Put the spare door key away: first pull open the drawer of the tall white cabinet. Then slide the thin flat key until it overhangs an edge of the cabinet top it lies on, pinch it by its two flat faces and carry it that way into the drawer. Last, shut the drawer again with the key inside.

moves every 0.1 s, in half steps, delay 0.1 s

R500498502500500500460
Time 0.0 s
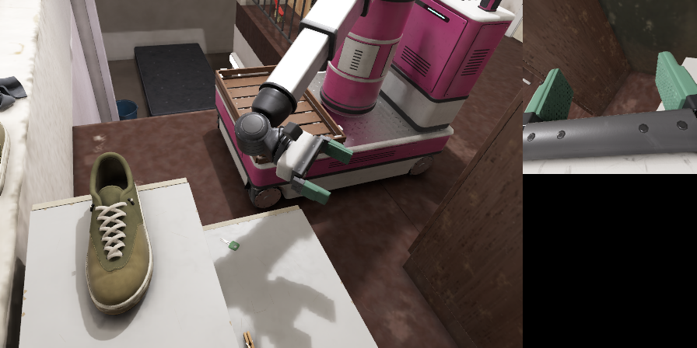C545 R554627372588507453453528416094e522613415

R491496505495496503460
R480496513490492511460
R462496523481484519467
R444498534469474530500
R425500541462466539500
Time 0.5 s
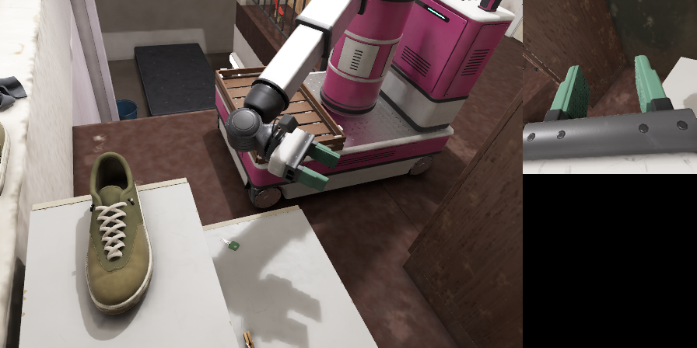C545 R547627376591513461460510409053e514610415

R414502546457462544500
R406504544453460545500
R403508542452458547500
R401512537452458547500
R400516535452458547500
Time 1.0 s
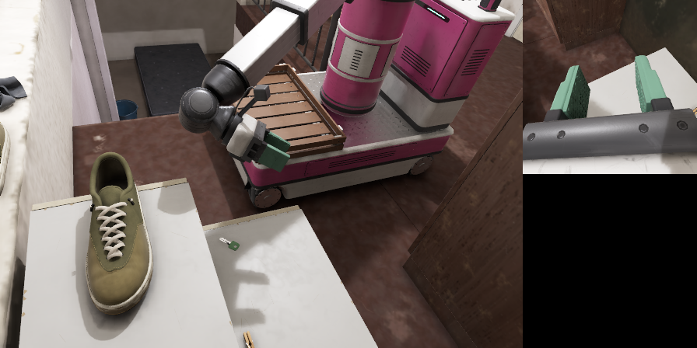C545 R526628386591536481494467406053e497603414

R398520529452460549500
R397522525452460549500
R398524521452458549500
R394526518452458549500
R395528512452458549500
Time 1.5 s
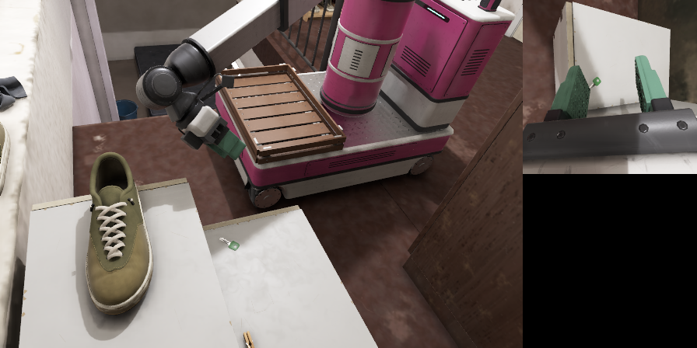C545 R499634392575566490544439434053e480595415

R396532508452460547500
R396534502452460547500
R395536498452460549500
R396538492452460551500
R399540487452460549500
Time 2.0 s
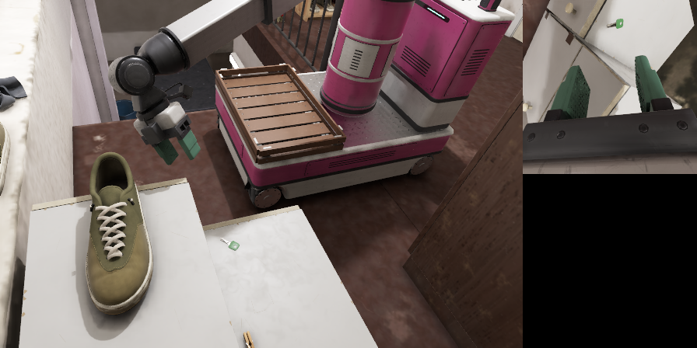C545 R470644393545586477587452489053e465594421

R400540481452460549500
R402540477452460549500
R409540474455462546500
R417538473462468539500
R433532476474480526500
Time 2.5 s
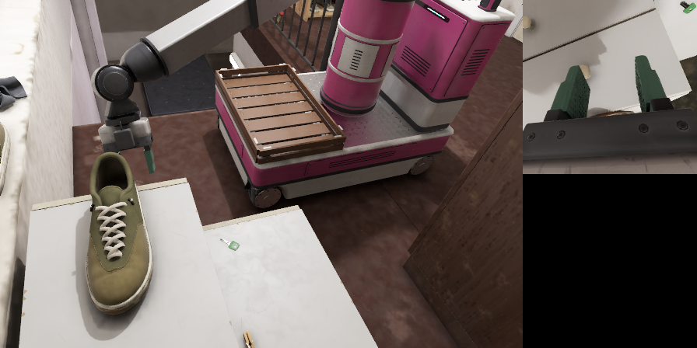C545 R449654388524586455595489529053e455602425

R452524481488492512500
R472514488495498503500
R487504494
hold
R500498502
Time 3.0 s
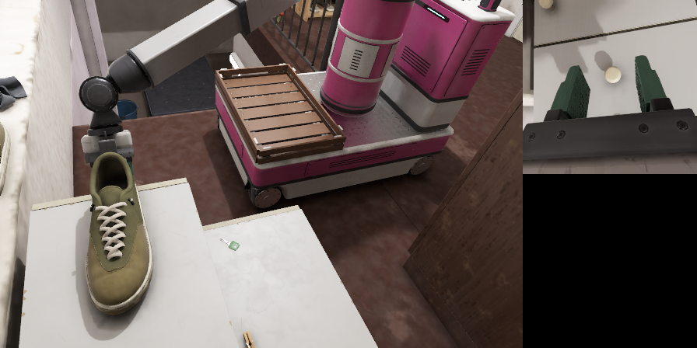C545 R440659384520584449593500536053e447609424

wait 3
R500496500
hold
hold
R500498500
R504508488
R506518475
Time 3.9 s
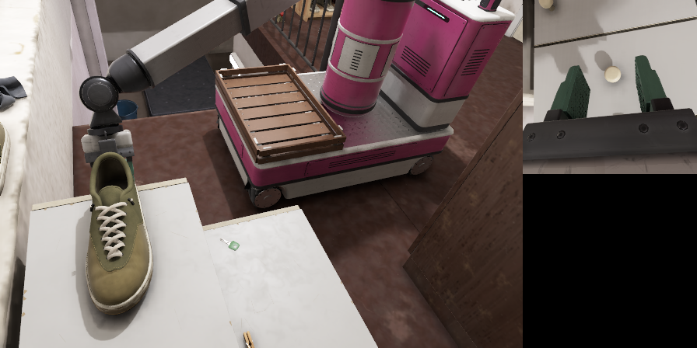C545 R440659383520584449593500536053e448610424

R510524463
R512524459
R514520464
R510512471
R504504484
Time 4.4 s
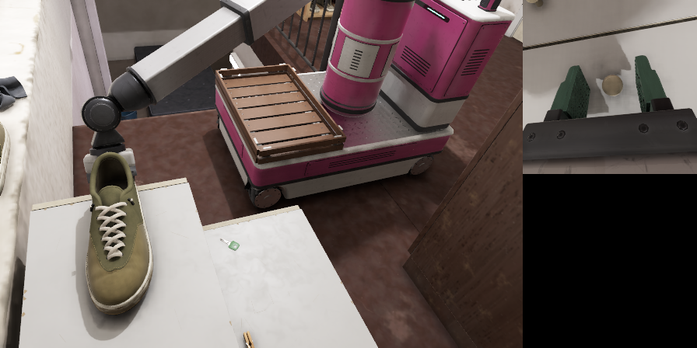C545 R443665375520584449593500536053e450614416

hold
hold
R500498502500500500460
R500498502500500500460
R500498500500500500460
R500496500500500500469
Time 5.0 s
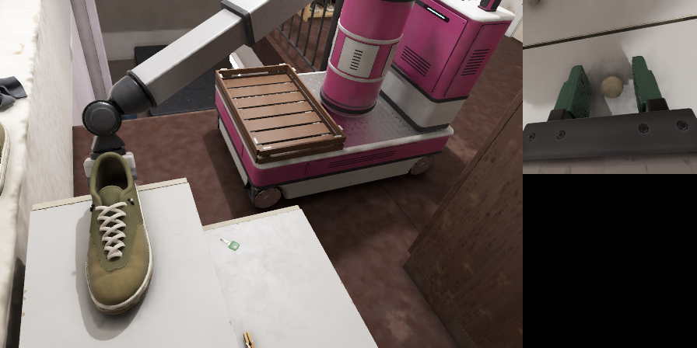C545 R443666374520584449593500536023e450615415

hold
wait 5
R494496513
R488496528
R480496554
R473496571
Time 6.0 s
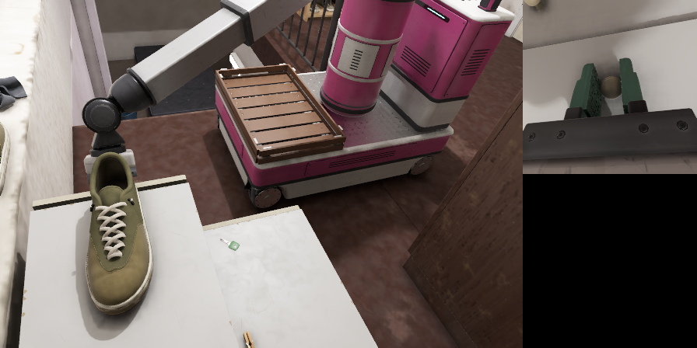C545 R442666378520584449593500536024e449615419

R466496588
R463498597
R460498603
R460498603
R460498601
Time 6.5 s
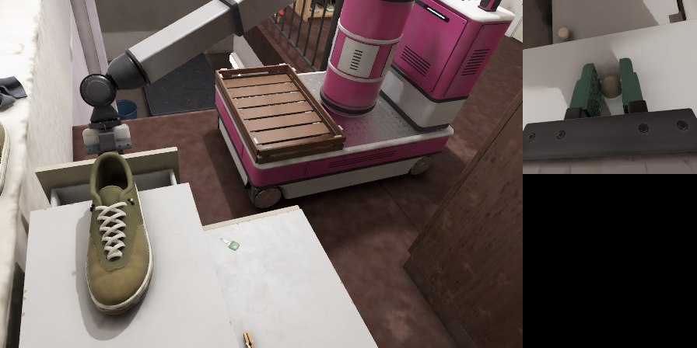C545 R432666402520583449593500536024e441615441

R462498599
R464498592
R470498578
R477498559
R483498542502500502523
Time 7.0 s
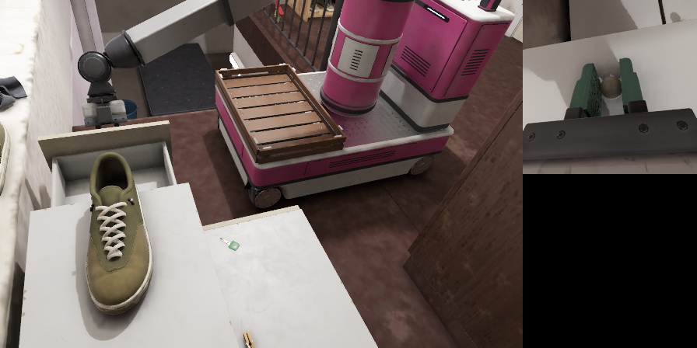C545 R425665422520583449593500536024e435615458

R491498521
hold
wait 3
R500498500
R499496504
R502486516
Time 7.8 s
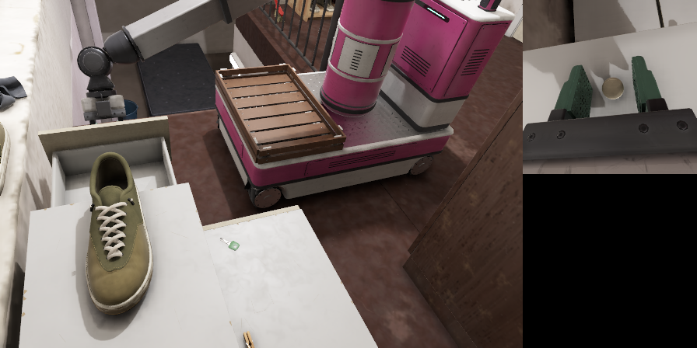C545 R423665426519584449593500536047e433615463

R505472531
R519452545502504500500
R538434554505508505500
R567426551511516510500
R589428538516524515460
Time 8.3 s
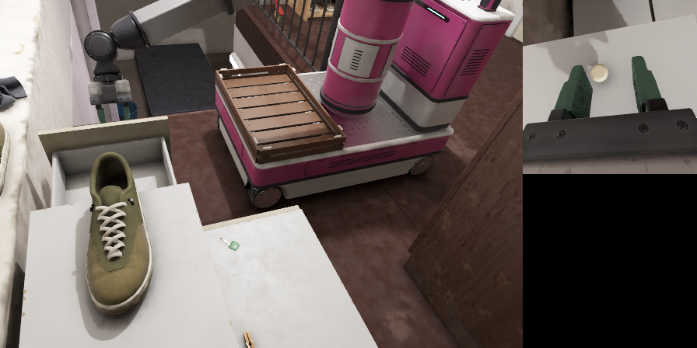C545 R427657435517585450594501534047e439606470

R607436516518530517460
R612446497518530517462
R613462473520528517500
R612476454520528517500
R607490437518530517500
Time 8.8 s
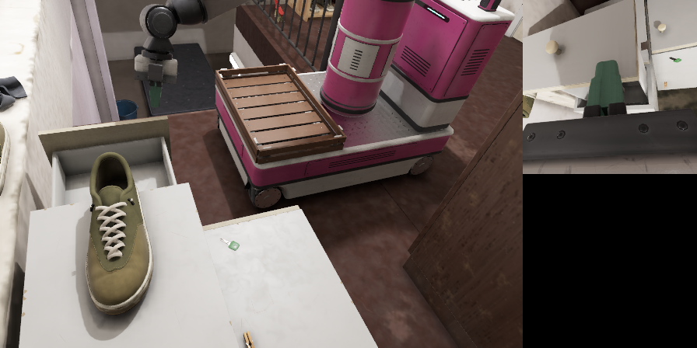C545 R453642437494593463599511512000e475589470

R600502426518530515500
R590514415518530515500
R585522410518528515500
R577532407518528517500
R571538406518530517500
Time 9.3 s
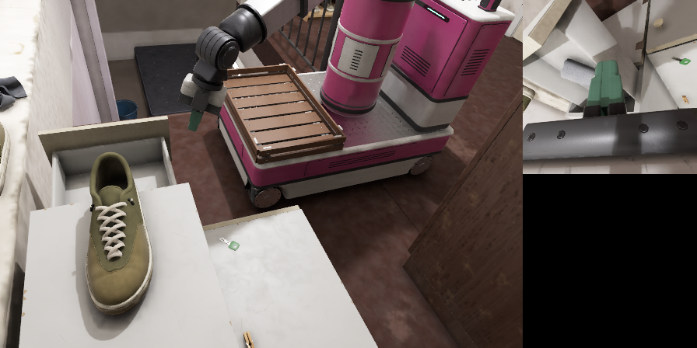C545 R478643418473595484596526489000e507589445

R564544403518530515500
R558550402518530515500
R551558403518528515500
R547566406518528515500
R538576411514522512500
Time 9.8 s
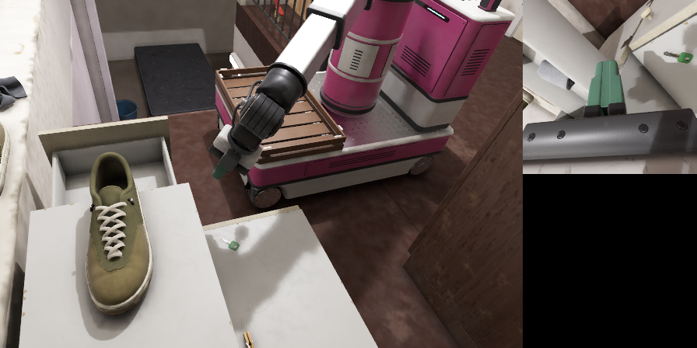C545 R495656394457590509585543471000e526603410

R529586417511516510500
R516590436
R507586453
R497570477
R493548491
